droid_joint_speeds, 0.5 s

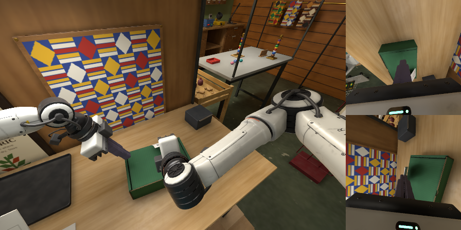R joints 82 23 -108 129 -162 97 15, 473 -59 949, 82 2 -57, -57 -10 -82, 0. L joints 90 43 -99 102 -81 58 -27, 477 84 924, 6 -42 -91, 99 14 0, 0. Torso joints 385. Base. Camera 153 -19 1364, 75 -17 -64, -22 -98 0

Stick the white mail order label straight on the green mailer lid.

[0.11, -0.30, -0.11, 0.00, 0.17, 0.19, 0.30, 1.00, 0.00, 0.00, 0.00, 0.00, 0.00, 0.00, 0.00, 1.00, -0.003, 0.000, 0.000, 0.000]
